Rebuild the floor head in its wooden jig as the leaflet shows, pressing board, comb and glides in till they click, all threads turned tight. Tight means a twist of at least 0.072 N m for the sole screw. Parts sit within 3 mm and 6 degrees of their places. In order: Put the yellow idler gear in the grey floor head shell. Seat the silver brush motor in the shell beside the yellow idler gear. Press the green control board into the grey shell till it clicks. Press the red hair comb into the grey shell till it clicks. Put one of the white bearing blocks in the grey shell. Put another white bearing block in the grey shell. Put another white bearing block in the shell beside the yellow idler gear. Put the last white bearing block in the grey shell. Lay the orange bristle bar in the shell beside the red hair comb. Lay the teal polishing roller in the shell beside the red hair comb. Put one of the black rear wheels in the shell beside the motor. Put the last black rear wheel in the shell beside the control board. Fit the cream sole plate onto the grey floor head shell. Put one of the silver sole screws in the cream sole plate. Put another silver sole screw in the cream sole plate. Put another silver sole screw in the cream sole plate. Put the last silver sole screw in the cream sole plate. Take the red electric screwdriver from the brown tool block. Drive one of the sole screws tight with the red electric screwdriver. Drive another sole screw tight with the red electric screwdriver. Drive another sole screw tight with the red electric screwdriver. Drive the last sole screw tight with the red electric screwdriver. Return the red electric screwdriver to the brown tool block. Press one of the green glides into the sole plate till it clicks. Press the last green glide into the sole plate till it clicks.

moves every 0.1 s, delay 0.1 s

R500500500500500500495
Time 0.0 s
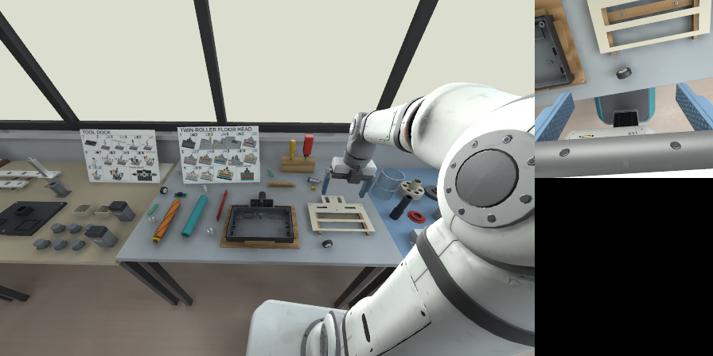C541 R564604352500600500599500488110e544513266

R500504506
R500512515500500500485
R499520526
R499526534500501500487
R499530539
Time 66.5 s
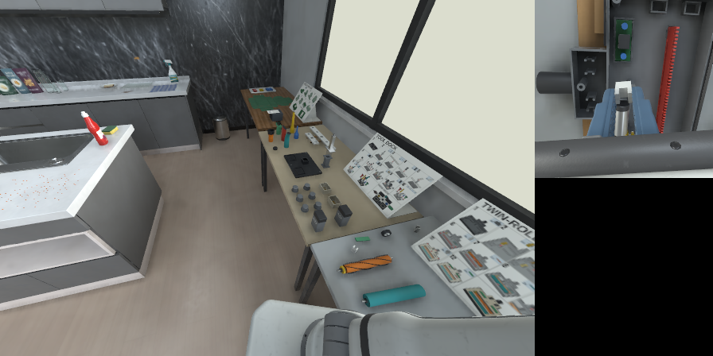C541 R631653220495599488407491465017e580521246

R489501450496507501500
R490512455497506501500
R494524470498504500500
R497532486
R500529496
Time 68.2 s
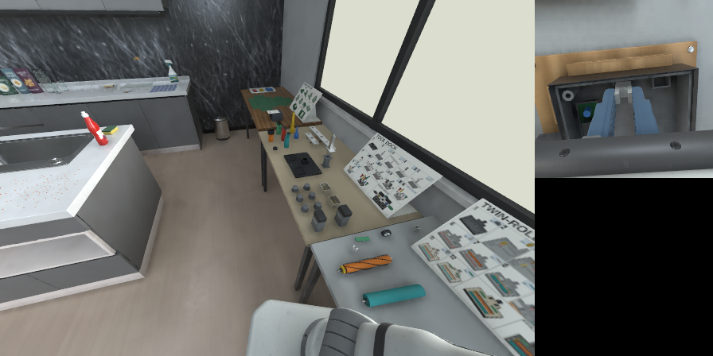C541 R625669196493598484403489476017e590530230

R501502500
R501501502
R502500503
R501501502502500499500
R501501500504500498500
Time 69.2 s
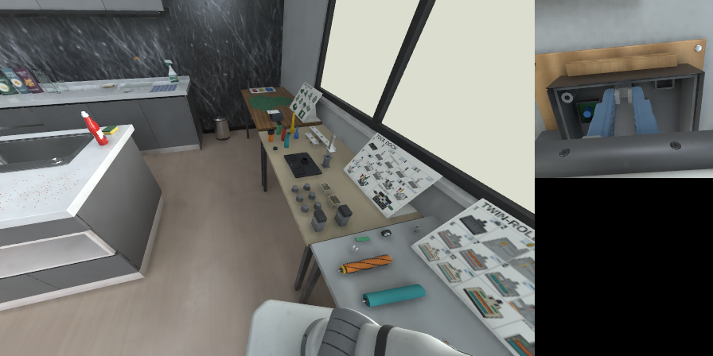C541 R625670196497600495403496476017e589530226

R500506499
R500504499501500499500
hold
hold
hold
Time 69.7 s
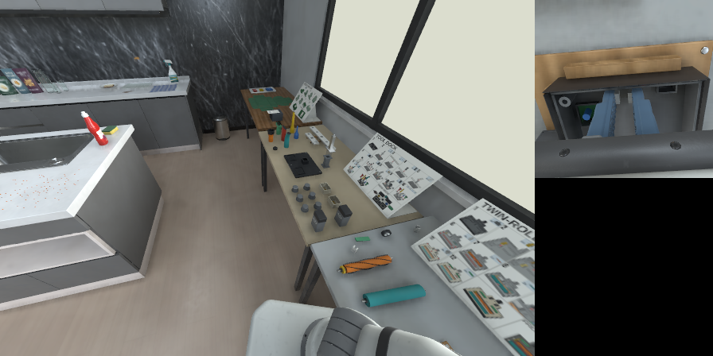C541 R625672195500600500403500476017e589532223

R500501500500501500510
R500501500500500500505
hold
R500499500500500500500
hold
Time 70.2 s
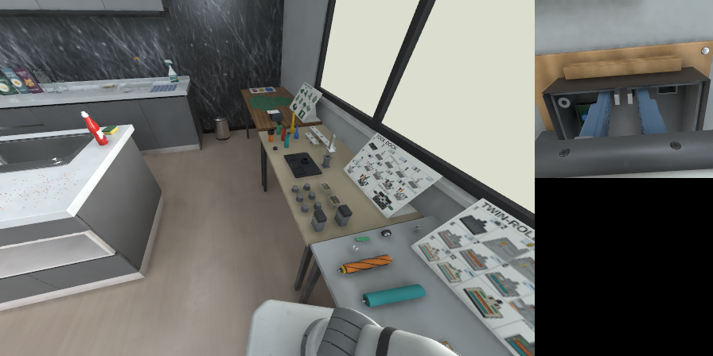C541 R625672195500600500403500476023e589532223

hold
R500493500
R500479501
R502473512500496500500
R505476529500489500500
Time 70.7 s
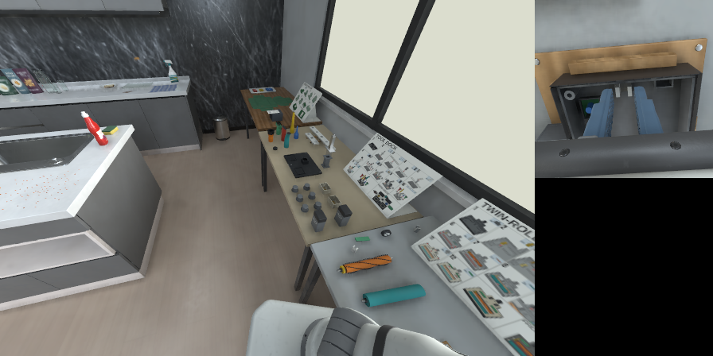C541 R625667196500600500403500475022e587529225

R509486543500484501500
R510496551500482501500
R510501552500481500500
R510502553501480500500
R510502553501480500500
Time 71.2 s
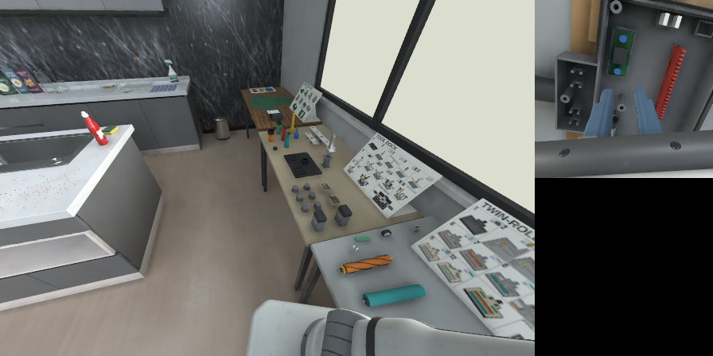C541 R630662220500600499415499447022e584524239

R510503553501481500500
R510503553501481500503
R510503553501481500500
R510502553501480500500
R508502552501480500500
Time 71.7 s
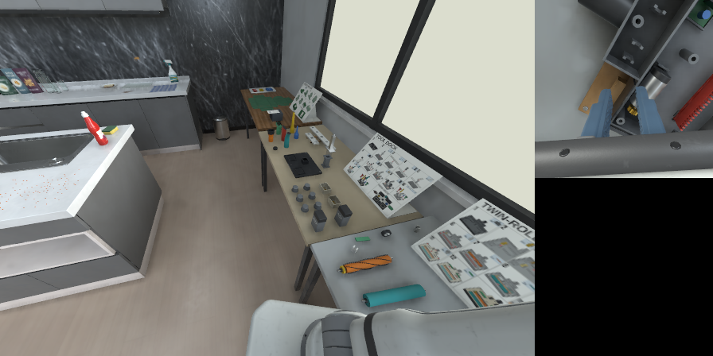C541 R635663248499600499439499421025e588524252

R505503551501481500500
R500503551501481500500
R495503550501480500500
R490502548501480500500
R484502547501481500500
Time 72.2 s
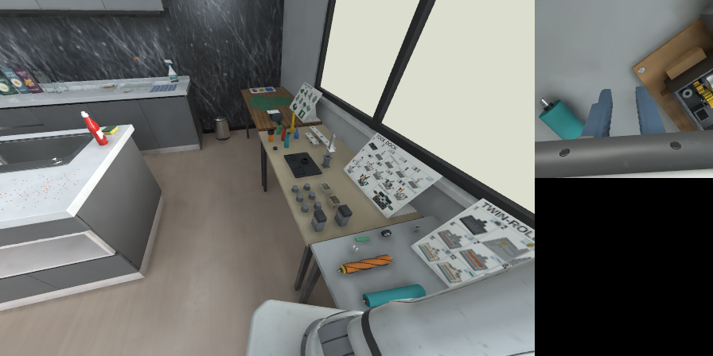C541 R635665275499600500471499404025e590525266

R479502546501481499500
R474502545500481500503
R470503544500481500500
R468503543501480500500
R468502543501480500500
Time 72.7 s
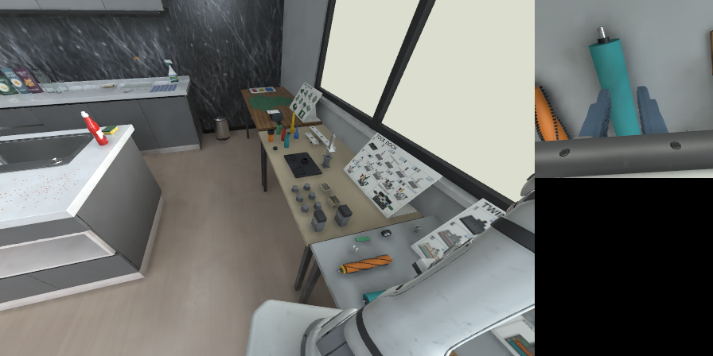C541 R623666299500600499506499400028e584525279

R468502543501481501500
R468503544501481501500
R468503543501480501500
R468502543501480500500
R470502542500482500500
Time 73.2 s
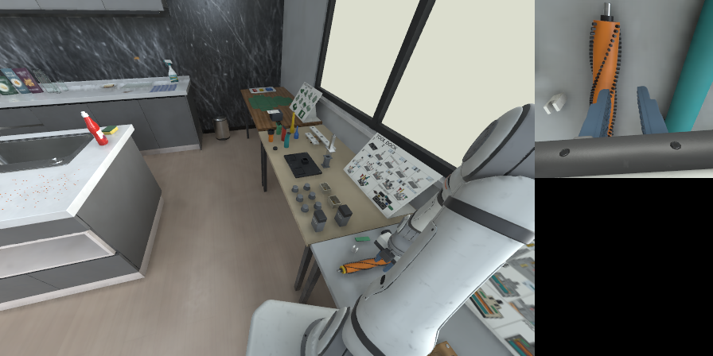C541 R606667322500600500542500409028e576525291

R473502538500484501500
R478502531501486501500
R484501522501490500500
R490501513501494500500
R496500507
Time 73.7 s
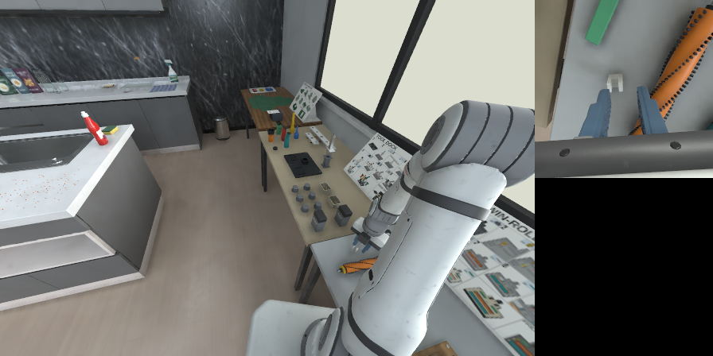C541 R594668338500600500563499422028e570527301

R499500502
R500500500
hold
hold
R501508502500502500500
R501515503500504500500
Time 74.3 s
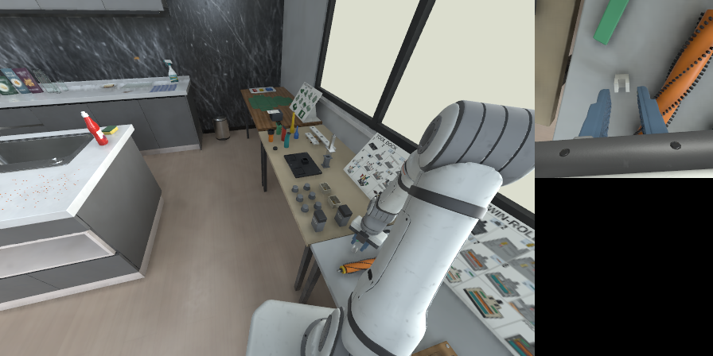C541 R593668339500600500564500423028e569527302

R500516502
R500512501
hold
R500502500
hold
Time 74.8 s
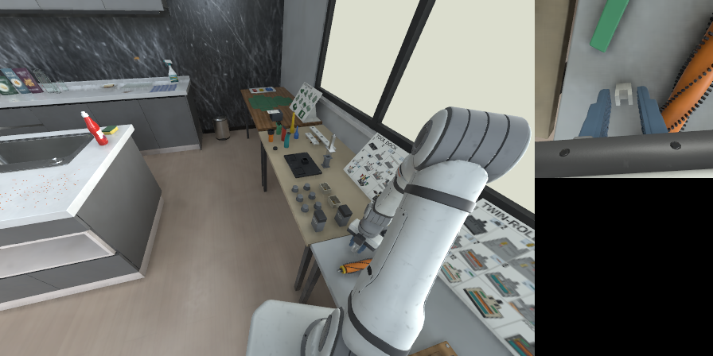C541 R593674340500600500561500421028e572531307

R500500499500500500491
R500500500
hold
R500500500500500500491
R500500500500500500491
hold
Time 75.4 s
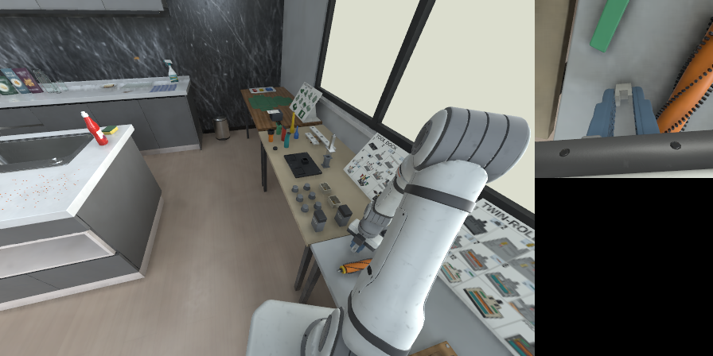C541 R593675340500600500561500421017e572531307

hold
R500500500500500500492
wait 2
R500486499
R501472497
R506463485499497501500
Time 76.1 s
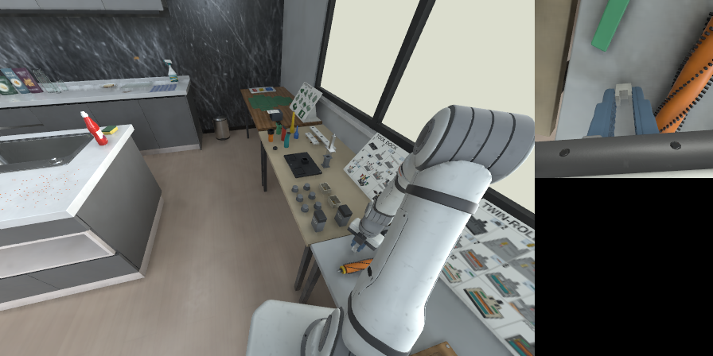C541 R593671340500600500561500421017e571530305

R512465472498494501500
R518476460498491501500
R520488452498488500500
R522495449498488500500
R522497448498488501500
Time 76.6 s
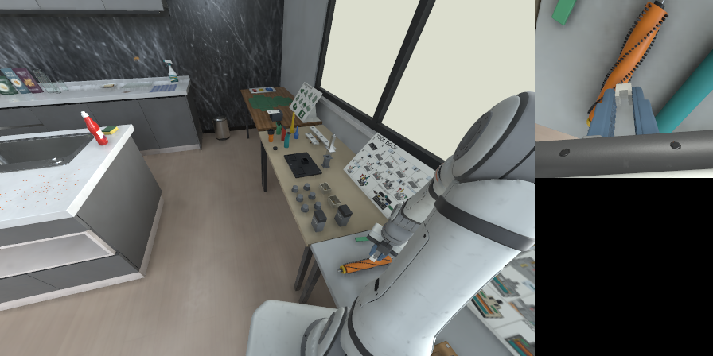C541 R601658321499600498572500431017e567521287

R522497447498488501500
R522496448498487500500
R522496448497487500500
R522496448497488501500
R521497447497488501500
